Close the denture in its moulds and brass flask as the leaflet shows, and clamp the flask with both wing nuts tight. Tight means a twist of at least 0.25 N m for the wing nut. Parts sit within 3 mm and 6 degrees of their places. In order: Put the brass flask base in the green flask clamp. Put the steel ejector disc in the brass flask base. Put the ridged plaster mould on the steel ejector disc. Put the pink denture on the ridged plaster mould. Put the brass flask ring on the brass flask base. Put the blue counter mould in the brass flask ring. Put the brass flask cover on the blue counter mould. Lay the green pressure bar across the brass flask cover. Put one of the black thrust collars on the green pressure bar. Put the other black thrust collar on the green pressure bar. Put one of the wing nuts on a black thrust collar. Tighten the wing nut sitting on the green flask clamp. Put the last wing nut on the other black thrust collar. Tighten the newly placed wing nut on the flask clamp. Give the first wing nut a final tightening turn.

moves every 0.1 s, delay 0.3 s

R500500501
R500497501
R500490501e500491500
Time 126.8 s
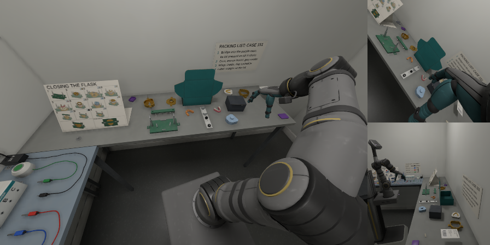C548 R576580340500600500469500595080t513490603i518589604m503590605e540547255

R500480501e500482500
R500472501e500474501
R500469501e500472501
R500470501e500472501
R500477501e500472499
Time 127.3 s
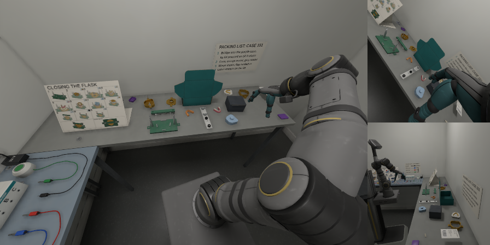C548 R576579340500600500469500595080t513490603i518589604m503590605e540546255

R500486501
hold
hold
hold
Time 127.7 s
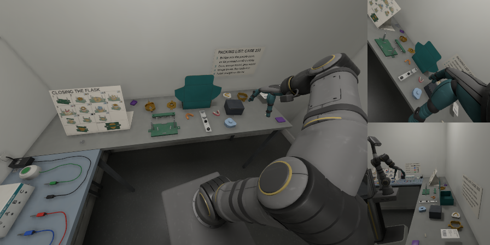C548 R576579340500600500469500595080t513490603i518589604m503590605e540546255

hold
B506504498
B515510494
B526517490
B536523486
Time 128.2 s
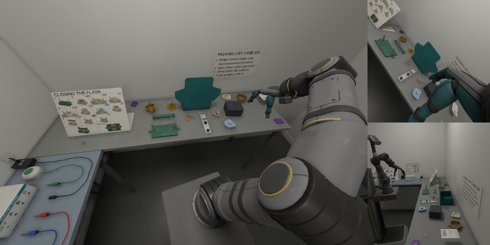C548 R576580340500600500469500595080t513490603i518589604m503590605e540547256

B545528483
B551532481
B556535479
B558537477
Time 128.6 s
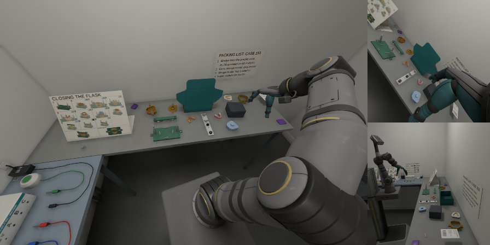C548 R576580341500600500469500595080t513490603i518589604m503590605e538547258

B559537477
B557536478
B554533480
B548530482
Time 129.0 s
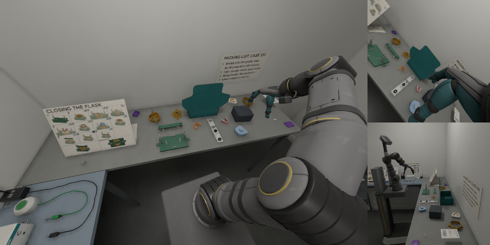C548 R576580340500600500469500595080t513490603i518589604m503590605e538547257

B541525484
B531520487
B521514492
B510507496
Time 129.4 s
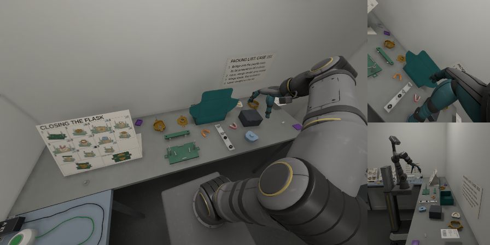C548 R576580340500600500469500595080t513490603i518589604m503590605e539547256

hold
hold
hold
hold
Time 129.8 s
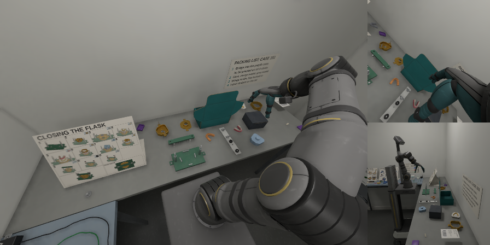C548 R576580340500600500469500595080t513490603i518589604m503590605e541547255

R488500508500495500500
R475500515501489499500
R457500525501480499500
R444500533502474498500
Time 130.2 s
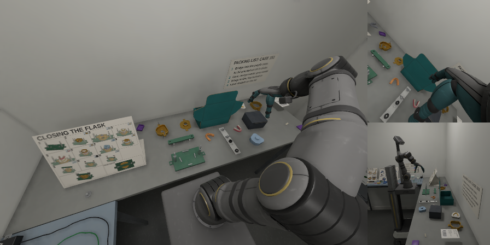C548 R576580340500600500469500595080t513490603i518589604m503590605e540547255

R435500538502470498500
R430500540502468498500
R428501541503468498500
R427501541503467498500
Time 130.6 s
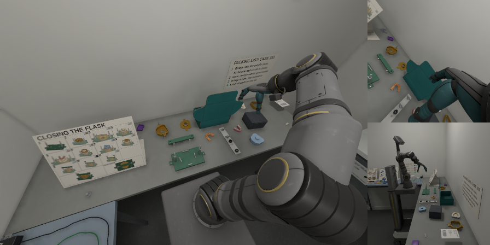C548 R563580348501600502449499586080t513490603i518589604m503590605e540546261

R427502539503467498500
R426503538503467498500
R425506535503466499500
R425509532503466499500
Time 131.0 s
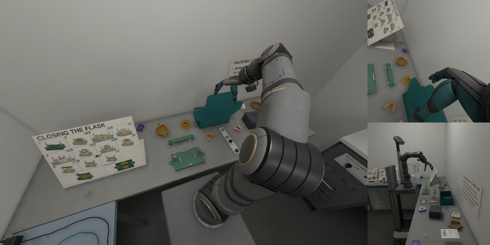C548 R540580361503600505422499563080t513490603i518589604m503590605e531545275

R424512528503466500500
R424515525503466500500
R423518520503466501500
R423521516503466501500
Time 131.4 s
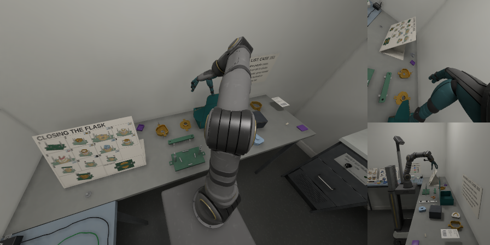C548 R516582372503600509405500530080t513490603i518589604m503590605e519549291

R425527512503467501500
R428533509504469501500
R435544507503472501500
R442554505503475501500e475531522
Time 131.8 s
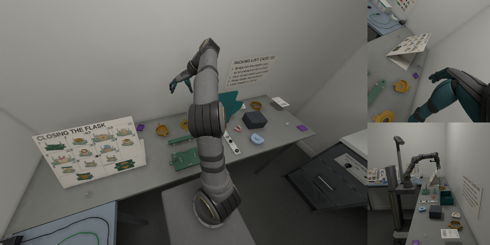C548 R492588379499599512400500492080t513490603i518589604m503590605e512557303

R453564504502479501500
R463571503502484501500
R473576503501488501500
R481578502501492501500
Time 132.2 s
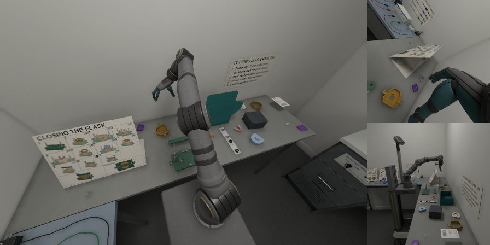C548 R471602381494599514408500462080t513490603i518589604m503590605e504567311

R488577501501495501500
R493572500501497500500e487520507
R498560500e489518506
R500547500
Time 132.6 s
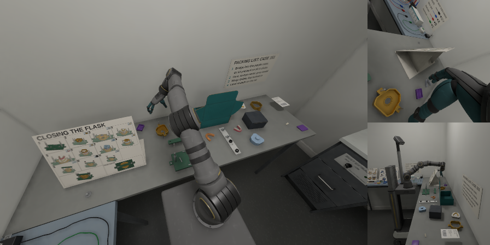C548 R461626382491599514414500450080t513490603i518589604m503590605e499574315

R501529500
R501514500
hold
hold
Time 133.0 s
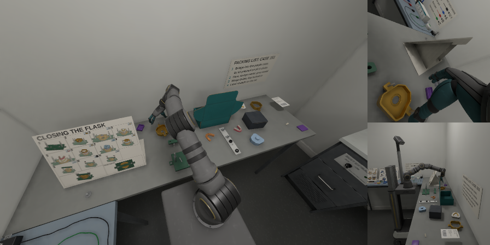C548 R460645382491599515415500448080t513490603i518589604m503590605e497580317

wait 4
R501499501
hold
hold
R501499500
hold
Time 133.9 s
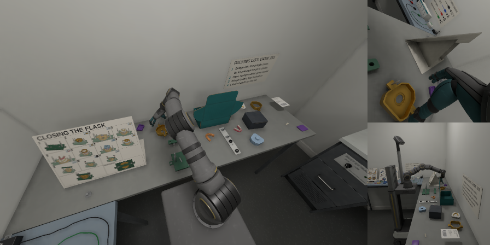C548 R460648382491599515415501448080t513490603i518589604m503590605e497580317

hold
R502509500
R502519499500500501500
R504533499
R504540499500501501500
R504541499
R503537499
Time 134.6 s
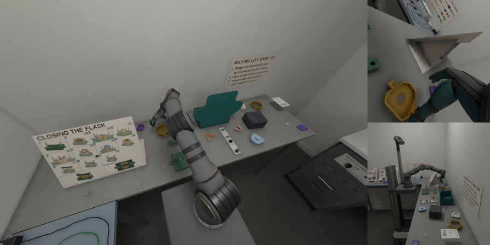C548 R460651382491598515415500448080t513490603i518589604m503590605e496582318

R502529499
R501521500
R501513500
hold
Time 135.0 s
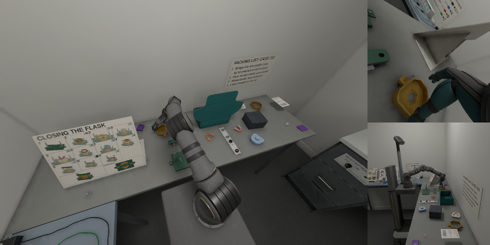C548 R461664382491598515414500449080t513490603i518589604m503590605e496586320

hold
hold
R500500500
hold
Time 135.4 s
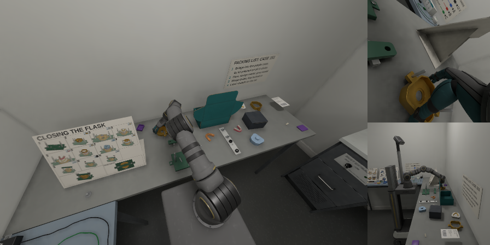C548 R462668382491598515414500449080t513490603i518589604m503590605e496588321

Rt500505501i500495501m500494500
Rt500511501i500489501m500489500
Rt500508501i500488501m500488500
Rt500502501i500499501m500501500
Rt500514503i500495502m500499501
Rt501527502i499487502m500496500
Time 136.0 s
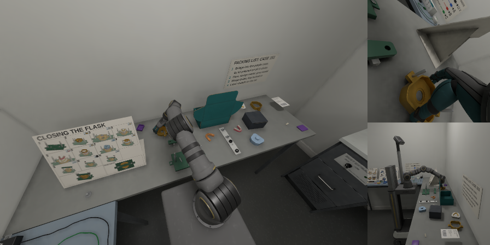C548 R461668382491598515414500449076t513494604i518583605m503583605e496588321

Rt501534501i499479502m500490500
hold
hold
Rt501532500
hold
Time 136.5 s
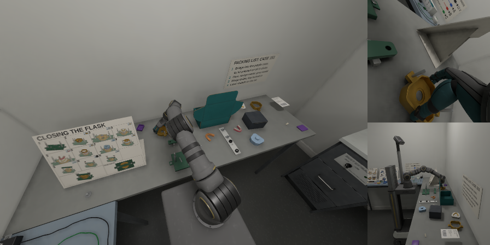C548 R461668382491598515414500449075t513496605i518583606m503583605e496588321

hold
R500493500e497499498
R500482499
R501465497
R503447494
R506436486
R509433476
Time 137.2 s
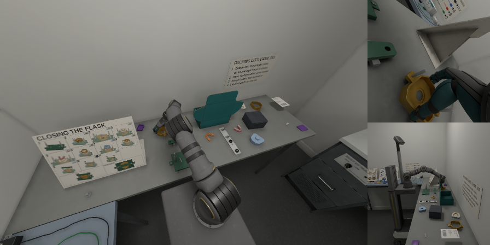C548 R462666382491598515414500449075t513496605i518584606m503584605e496586319

R513438463e506447460
R517448450
R520462441
R522475437
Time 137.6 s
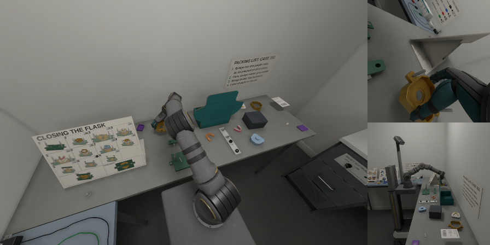C548 R463647377491598515414500449075t513496605i518584606m503584605e497571311

R521487442
R517494452
R512497467
R507498482
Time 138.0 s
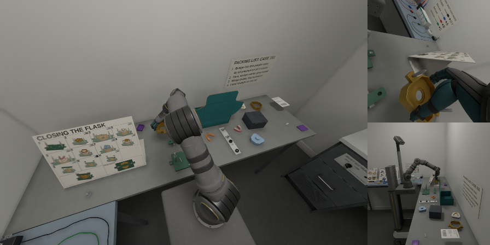C548 R469635359490598516414500449075t513496605i518584606m503584605e503556295

hold
hold
hold
hold
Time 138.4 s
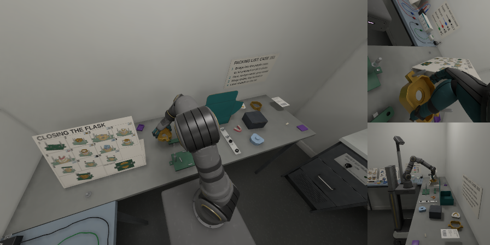C548 R472635349490598516414500449075t513496605i518584606m503584605e508551289

B500495500
B500485500
B500473500
B500462500
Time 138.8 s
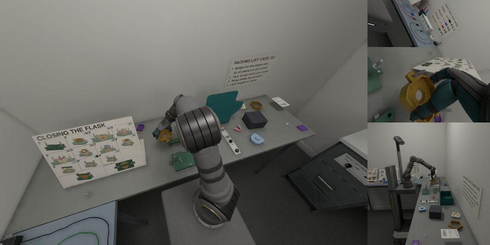C548 R473635349491598515414500449075t513496605i518584606m503584605e508551290

B499453500
B499444500
B499438500
B499432501
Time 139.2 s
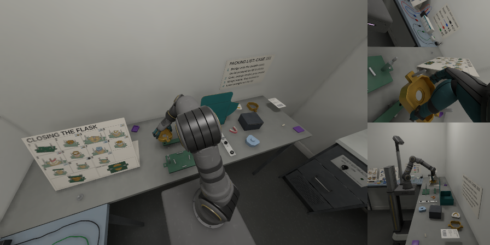C548 R473635349491598515414500449075t513496605i518584606m503584605e508551290

Rt500530500m500490500 B499429501
B499428500
B499429500
B499431500
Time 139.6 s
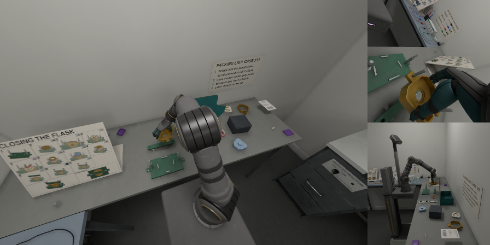C548 R473635349491598515414500449075t513496605i518584606m503584605e508551290

B500436501
B500442500
B500450500
B499459500
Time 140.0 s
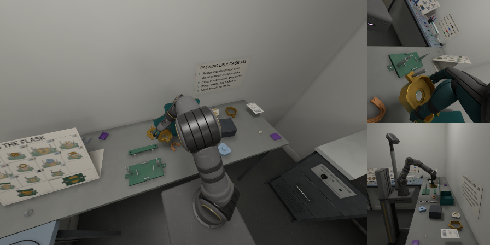C548 R472635349491598515414500449075t513496605i518584606m503584605e507551289

B499470501
B499481500
hold
hold
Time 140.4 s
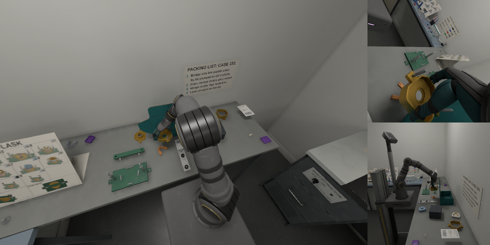C548 R472635348490598515414499449075t513496605i518584606m503584605e507551289

hold
hold
hold
R492498492500493500500
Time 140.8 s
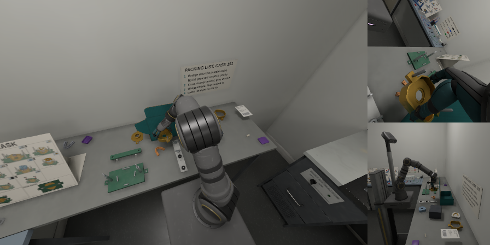C548 R472635349491598515414500449075t513496605i518584606m503584605e508551290

R482498483500485500500
R468498470500474500500
R458498461500466500500
R451498455500461500500
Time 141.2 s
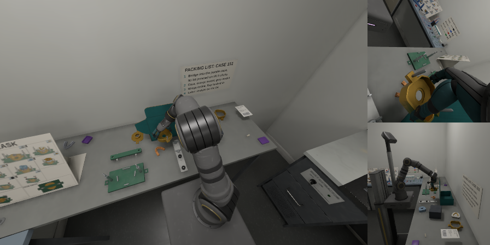C548 R470635347490598515417500444075t513496605i518584606m503584605e507551289

R448498452500458500500
R447498451500457501500
R447498451499457501500e469516497
R447498451499457501500
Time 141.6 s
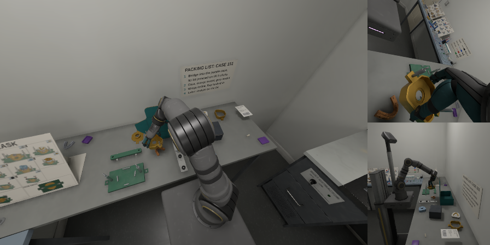C548 R456635334485598510445500416075t513496605i518584606m503584605e502553289

R447498451500457500500
R448498452500458500500
R452499455500461501500
R463506466499470501500
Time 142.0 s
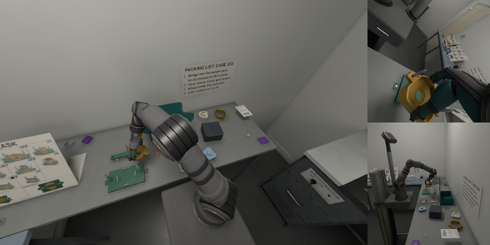C548 R438634318482598501490500400075t513496605i518584606m503584605e492559288

R476511477499480501500
R488511488
R496506495500496501500
R499501499
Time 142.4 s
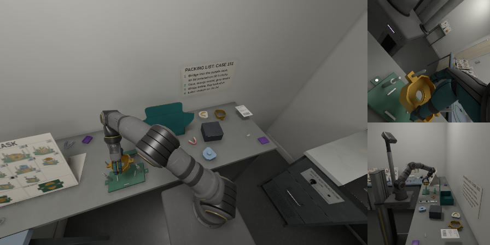C548 R425636305483598494527499404075t513496605i518584606m503584605e483567288

hold
hold
R501509501
R501521500501501501500e494505498
R501533500
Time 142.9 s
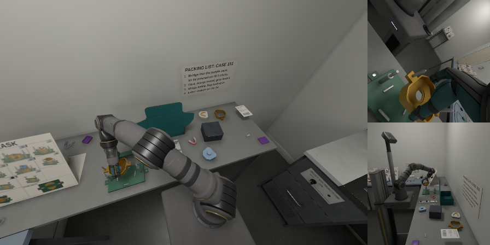C548 R423638304483598494531499405075t513496605i518584606m503584605e481569288

R501537500
R501537500
R501535500
R501532500t499530500i500479502m500489500
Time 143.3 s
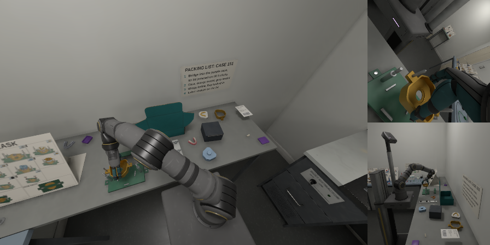C548 R423646304482598495530500405075t513496605i518584606m503584605e479571288

R501527500
R502518501
hold
hold
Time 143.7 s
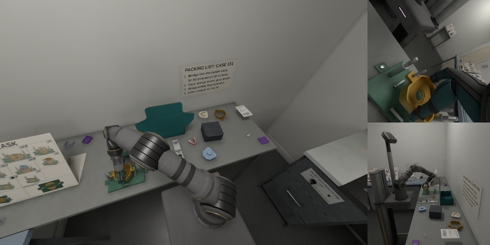C548 R423658304482598495530500405075t512496605i518584606m503584605e476576289

hold
R501498500
hold
R501499500
